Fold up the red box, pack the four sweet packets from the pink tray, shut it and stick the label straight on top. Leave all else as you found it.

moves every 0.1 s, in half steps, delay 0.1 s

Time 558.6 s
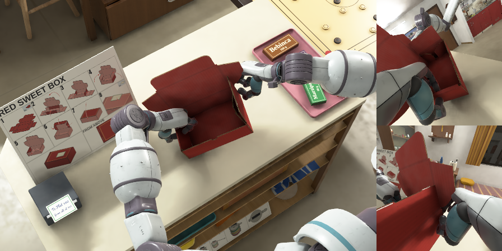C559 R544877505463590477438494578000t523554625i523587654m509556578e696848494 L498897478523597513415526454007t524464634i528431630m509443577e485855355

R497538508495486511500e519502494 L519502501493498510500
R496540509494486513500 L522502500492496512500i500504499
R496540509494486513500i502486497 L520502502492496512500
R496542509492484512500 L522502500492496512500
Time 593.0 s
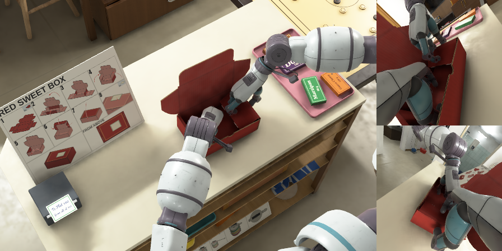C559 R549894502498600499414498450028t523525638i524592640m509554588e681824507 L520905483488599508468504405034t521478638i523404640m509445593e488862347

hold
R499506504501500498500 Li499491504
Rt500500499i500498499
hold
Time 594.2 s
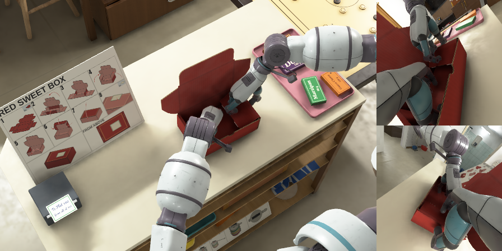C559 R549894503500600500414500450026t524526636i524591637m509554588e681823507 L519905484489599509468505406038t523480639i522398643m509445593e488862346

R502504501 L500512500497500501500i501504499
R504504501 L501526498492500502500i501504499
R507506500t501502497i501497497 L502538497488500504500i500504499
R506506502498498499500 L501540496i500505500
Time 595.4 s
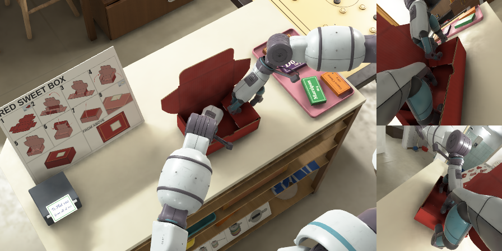C559 R552895503500600500414500449019t525532633i525588635m509554588e683823507 L519905484487599505468501405037t523480639i523401640m509445593e488862349

L500540493
Li501511501
Lt501500501
Li501511501
hold
Rt500501500i501496499
Lt501500501i501512500
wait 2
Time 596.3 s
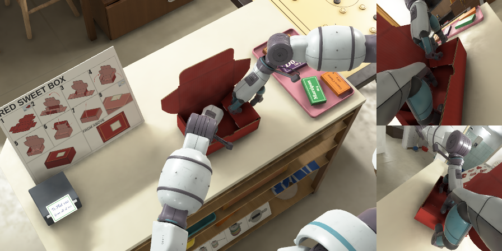C559 R552894503500600500414500449018t525532633i525588634m509554588e683823507 L520905484487599506468502405035t523480639i523404641m509445593e489862348

hold
Li501508500
hold
Li501507501
hold
Lt502500502i500505502
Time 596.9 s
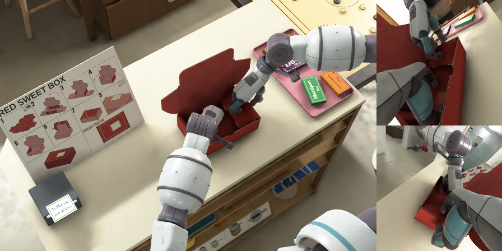C559 R552894503500600500414500449018t525532633i525587634m509554588e683823507 L520905484487599505467501405033t523480639i524408640m509445593e489862349

Li500504502
Ri500496500 Lt503500502i500503502
Lt502500502i500502502
Li500501502
hold
Li500500502
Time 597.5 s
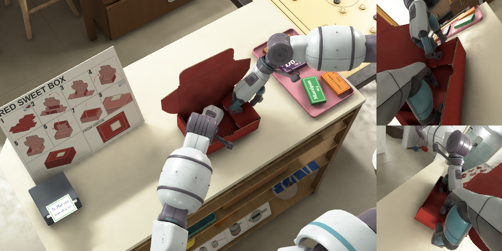C559 R552894503500600500414500449017t525533633i525586635m509554588e683823507 L520905484487599505467500406032t523479639i524407640m509445593e488862349

Li500499502
hold
Li500498503
hold
Lt501502502i499497503
hold
R500506507i500498499 Li499496503
R500508507m500500498 Lt501503501
R500510507499500502500m500500497 Li499495503
R502514508495500507500m500500497
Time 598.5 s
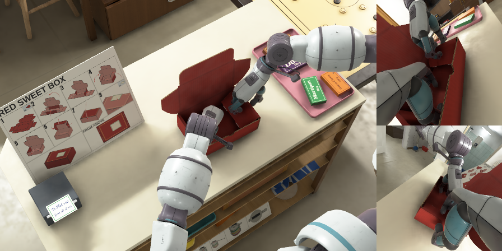C559 R552895503499600500414499449017t525533633i525586634m509554586e683824507 L520905484487599505467501406032t522478639i524406640m509445593e488862349

R503518509494500508500m500500497
R504520512493500510500 Li499494503
R500520510493500510500 Lt501504501
R500522510492502512500 Li499493504
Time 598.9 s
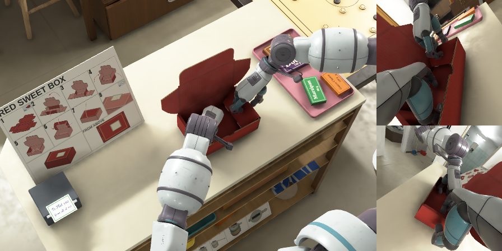C559 R552896504492600495415491449017t525533633i525585634m509555583e686827505 L520905484487599505467501406032t522478639i523406640m509445593e488862348

R502524511493502510500 Lt501504501
R504528512494500508500m500500501 Li499493504
R504528512494500505500 Lt501504501i499493504
R504528512 Li499493504
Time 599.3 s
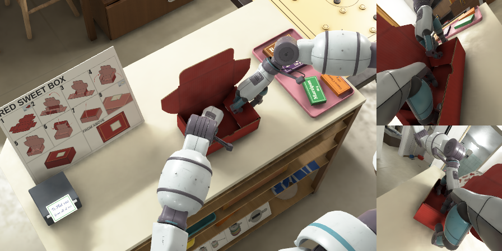C559 R552897503485599493416484449018t525533633i525585634m509556581e688831503 L520905483487599506467502406033t522478638i523405640m509445593e489862348

Lt500505500i499493504
hold
Lt500504500
Lt500502500i499493504
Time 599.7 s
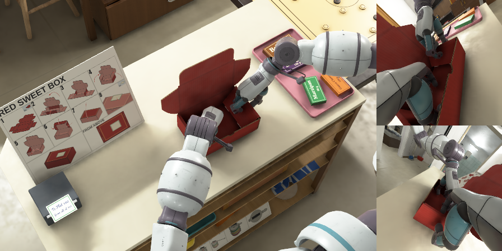C559 R552897504485599493416483449018t525533633i525585634m509556581e688831503 L520905483488599507467502405036t522481638i523404640m509445593e489862348

Lt499501500
Lt499500500
Lt499499499i499492504
hold
Ri500498500m500498503 Lt502496496i501500498
Rm500498505 L499534502t502493496i501506496
Rm500498506 L501526503t502490497i502510496
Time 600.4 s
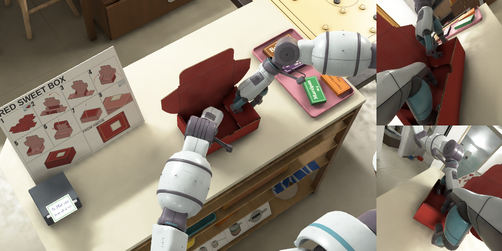C559 R552897504485599493416483449018t525533633i525585634m509556581e689831503 L519906483488599507467503405034t523478635i523403638m509445593e489862347

Rm500498507 L502512501492500502500t501492500i501506500
Rt499502500i500497500 L504504501494496498500t501496501i501509499m500501498
Rt500502500 L507502507495486489500t501491497i502513496m500501496
L514504515498478479500t502487494i503517493
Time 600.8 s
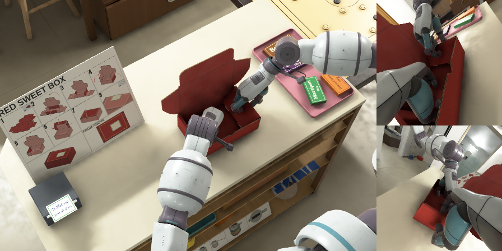C559 R552897504485599493416483449016t524534633i525585635m509555582e689831503 L520906483489599504470501405020t524469634i525413635m509446592e489863348

R504530508 L518504520500474476500t501487495i502513496m500500496
R504530508496500499500t500501500i501497500 L521504519501472474500t501491497i501508499m500500496
R504528508493500503500m499499506 L520504521503472475500t499509504i498490506m500500503
R504526508492500504500 L519506518503472475500m500500506
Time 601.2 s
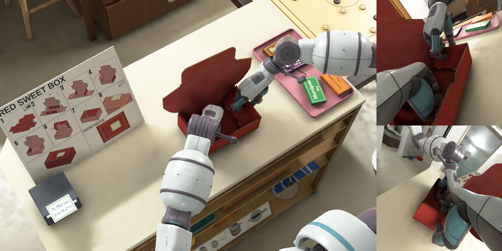C559 R552897504484598493416482449014t525535633i526584635m509555582e690831503 L525906486506600504488504401000t526455629i528428630m509446586e494868349

R503524507491500506500i500497499 L521506519504472473500
R503522507490500508500t500501500i500496499m500499506 L521506519504472473500t499505502
R504520505489500509500e508520491 L519506518503472475500t499503501
R504520505489500509500 L522506518503472475500
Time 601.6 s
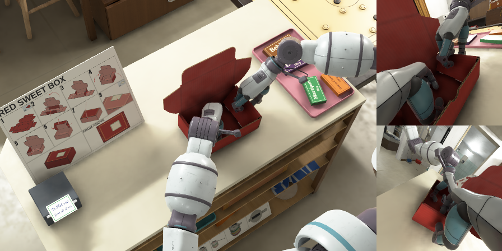C559 R552896504478597489417475450013t525536633i526583635m509555583e692834502 L530906490523597509509507401016t524467633i526416635m509446593e500875348

R504520505491500506500t500501499 L522506518503472475500
R502520504493500503500 L522508518503472475500
R502520504494500501500 L522506518504472473500t501501500
Rt500501500i501496499 L522506518504472473500e539532496
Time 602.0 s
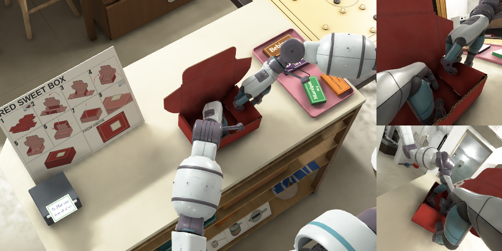C559 R552896504473595486419470450011t525537632i526583635m509555584e693835501 L535906493537591516530505405017t523468633i526416635m509446593e507882348

L522506518503472475500t501500500
L522504518503474478500t500499500
Ri500497499 L528508519504482481500
L530504523505488486500
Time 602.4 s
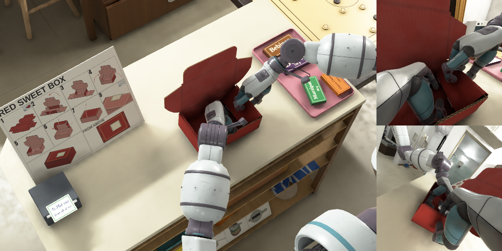C559 R552896505473595485419469451011t525537632i526582635m509555584e693835501 L540906497549583526547500412017t524468633i526416635m509446593e516888348

Ri500497499 L535506524503494492500
Rt499502500i500498500 L535504524503498495500
Rt500503500i501497500m500500504 L528504519
Rt500504499 L526500518
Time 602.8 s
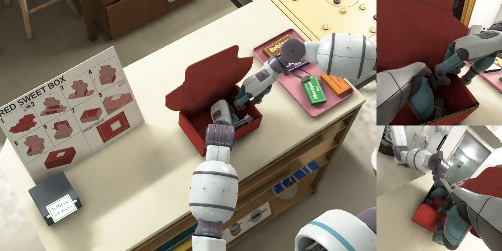C559 R552896505473595485419469451009t525537632i526578634m509554584e693835501 L546907500552580530551498414016t524468633i525416636m509446593e521891350

Rt500505499i500497499m500500503 L526496518
Rt500506498i500498499 L529496518
Rt500507498i500498499m500500503 L531496519
Rt500508498i500498499m500500503 L532496517t501500500
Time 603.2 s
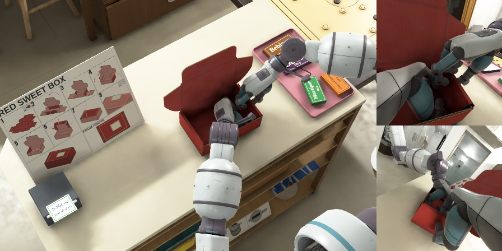C559 R553896506473595485418469451009t524536633i527575633m509555583e694835501 L548907502552580529552498414016t524467633i525416635m509446593e523892353

Rm500500503 L529496518503504499500
Rt500509497 L524496514i500501499
Rt500510496i500498499m500499503
hold
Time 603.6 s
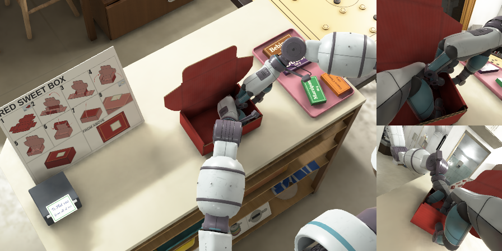C559 R553895506473595485418469451009t525536634i527574632m509556581e694835501 L551907504552580529551497414016t523467633i525416635m509446593e524892354

Ri500499500 Lt502500501
hold
Lt502501501
Li500502499
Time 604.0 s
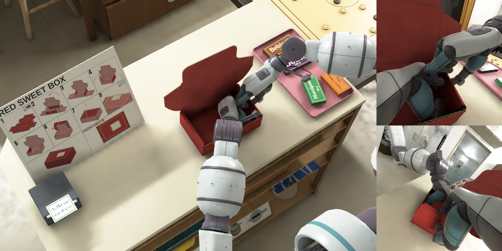C559 R553895506473595485418470451008t525536634i527572632m509556581e693835501 L551907504553580529551497414016t523467633i525415635m509446593e524892354

hold
Li500503499
Li501503499
Lt503501501
hold
Lt503502501i501503499
Li501504499
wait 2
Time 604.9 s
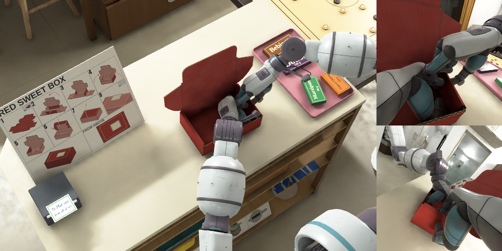C559 R553895506474595486418470451008t525536634i527572632m509556581e693835501 L551907504552580529551498414016t524467633i525416635m509446593e524892354

hold
hold
hold
Lt504501502i501504499
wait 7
Li501504498
hold
hold
hold
Li501505498
hold
hold
hold
Lt504502501
Lt505502501i501505497
hold
hold
